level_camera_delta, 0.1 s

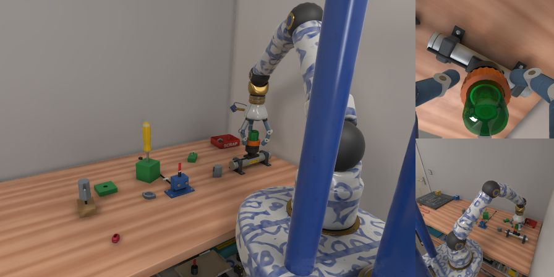R 193 390 1087, 0 100 1, 82 -1 57, 67, tips 0 -41 146, 36 21 146, -36 20 146. Base. Camera 506, 1 34 94, 100 -4 0

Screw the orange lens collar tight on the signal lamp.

R500500500500448500501t500500500i500500500m500500500 B500500500
